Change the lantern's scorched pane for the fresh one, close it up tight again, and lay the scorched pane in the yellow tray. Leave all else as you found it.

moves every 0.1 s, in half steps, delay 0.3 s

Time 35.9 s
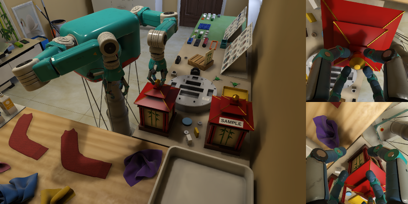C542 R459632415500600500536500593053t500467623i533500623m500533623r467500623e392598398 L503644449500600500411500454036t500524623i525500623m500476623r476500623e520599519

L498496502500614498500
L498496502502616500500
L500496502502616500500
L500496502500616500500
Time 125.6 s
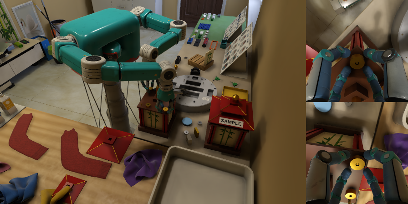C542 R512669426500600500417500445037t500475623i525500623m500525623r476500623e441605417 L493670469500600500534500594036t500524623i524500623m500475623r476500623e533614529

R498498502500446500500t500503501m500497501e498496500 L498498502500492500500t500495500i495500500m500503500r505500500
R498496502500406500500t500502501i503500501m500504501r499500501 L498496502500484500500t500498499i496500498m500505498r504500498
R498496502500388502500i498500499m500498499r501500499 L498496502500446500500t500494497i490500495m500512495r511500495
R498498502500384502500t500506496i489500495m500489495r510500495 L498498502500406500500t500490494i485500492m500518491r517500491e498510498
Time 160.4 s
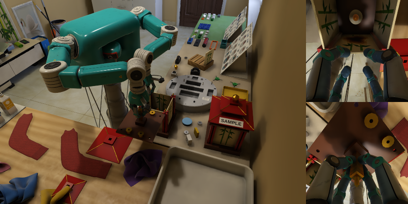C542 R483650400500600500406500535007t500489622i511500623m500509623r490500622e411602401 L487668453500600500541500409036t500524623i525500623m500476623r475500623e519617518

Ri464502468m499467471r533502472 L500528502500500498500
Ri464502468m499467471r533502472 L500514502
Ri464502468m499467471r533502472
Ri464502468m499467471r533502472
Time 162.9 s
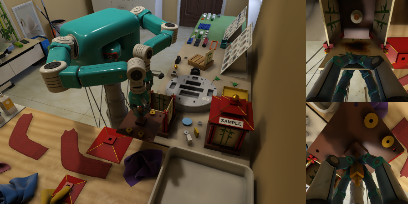C542 R483650400500600500406500535007t500489622i511500623m500509623r490500622e411602401 L487659453500600500541499409002t500507623i507500623m500491623r491500622e520613518

Ri464503468m499466470r533503472 L503412510500498500500e498426508
Rt499526480i464503468m499466470r533503472 L528436542500494500500e534442536
Ri464503468m499466470r533503472 L554468577500490500500e574472568
Ri464503468m498466470r533503472 L573488600500488500500e591484591
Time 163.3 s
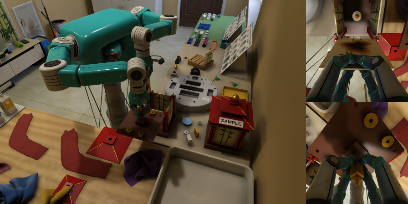C542 R483649400500600500407500536007t500489622i511500623m500509623r490500622e411600401 L487640454501600500541499409002t500507623i507500623m500491623r491500622e518601518

Ri464503468m498466470r533503472 L575496604500488502500e585482601
Ri464503468m498466470r533503472 L574498606502486500500
Ri464503468m498466470r533503472 L574500606502488500500
Ri464503468m498466470r533503472 L576502606500488500500
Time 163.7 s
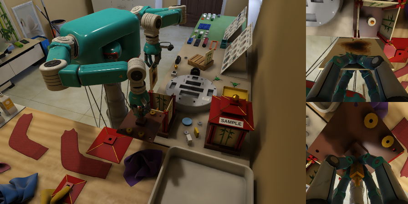C542 R483650400500600500406500535007t500489622i511500623m500509623r490500622e411600401 L500633470500600499548499412002t500507623i507500623m500491623r491500622e531593530

Ri464503468m498466470r533503472 L574500606500488500500
Ri464503469m498466470r533504473 L572498608502488500500
Ri464503469m498466470r533504473 L568498608502488500500
Ri464503469m498466470r533504473 L568500610500486500500
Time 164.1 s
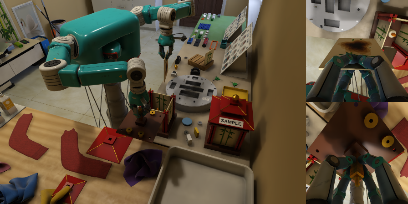C542 R483650400500600500406500535007t500489622i511500623m500509623r490500622e411600401 L517634493500600499556499417002t500507623i507500623m500491623r491500622e546592554

Ri464503468m498466469r533504472 L566500612500488500500
Ri464503468m498466469r533504472 L562500615502488500500
Ri464503468m498466469r533504472 L558498615502488500500
R498494502i464503468m498466469r533504472 L556500615500488500500
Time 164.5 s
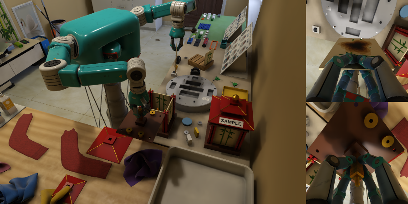C542 R483650400500600500407500535007t500489622i511500623m500509623r490500622e411600401 L533635516500600499564499423002t500507623i507500623m500491623r491500622e552594582

Ri464504468m498466469r533504472 L554500619500486500500
Rt499526480i464504468m498466469r533504472 L550500621500486500500
Rt499526480i464504468m498466469r533504472 L546498621500488500500
Rt499526480i464504468m498466469r533504472 L542498622500488500500
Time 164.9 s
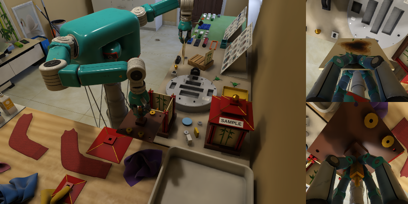C542 R483650400500600500407500535007t500489622i511500623m500509623r490500622e411600401 L546635541500600499571499429002t500507623i507500623m500491623r491500622e547594610

Rt499526480i464504468m498466469r533504472 L540498622500488500500
Rt499526480i464504468m498466469r533504472 L537498624502486500500
Rt499526480i464504468m498466469r533504472 L533500624502486500500
Rt499526480i464504469m498466470r533504473 L531500626500488498500
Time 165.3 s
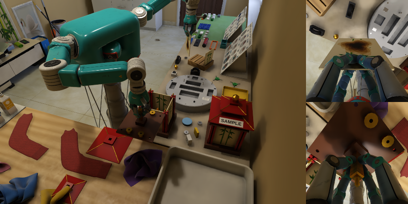C542 R483650400500600500407500535007t500489622i511500623m500509623r490500622e411600401 L557636567500600499577499436002t500507623i507500623m500491623r491500622e532590633

Ri464504469m498466470r533504473 L527498626500488498500e430480532
Rt499526480i464504468m498466469r533504472 L523498627500488500500
Rt499526480i464504468m498466469r533504472 L521500629500488500500
Rt499526480i464504468m498466469r533504472 L519500629500488500500
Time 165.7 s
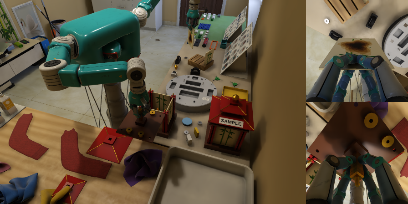C542 R483650400500600500406500535007t500489622i511500623m500509623r490500622e411600401 L564636594500600500583500444002t500507623i507500623m500491623r491500622e514583645

Rt499526480i464504469m498466470r533504473 L515498629500486500500
Rt499526480i464504469m498466470r533504473 L513500629502486500500
Ri464504469m498466470r533504473 L513500629502488498500i476501483m501525483r522501485e488504507
Rt499526480i464504468m498466469r533504472 L513500631500488498500
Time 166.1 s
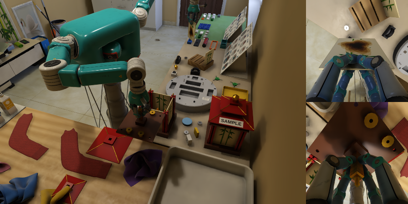C542 R483650400500600500406500535007t500489622i511500623m500509623r490500622e411600401 L569637622500600499588500452002t500507623i507500623m500491623r491500622e502579649

Rt499526480i464504468m498466469r533504472 L511498627500488500500
Ri464504469m498466470r533504473 L512500621502488500500
Rt499526480i464504468m498466470r533504472 L510500611502490500500
Ri464504469m498466470r533504473 L508498583502494500500
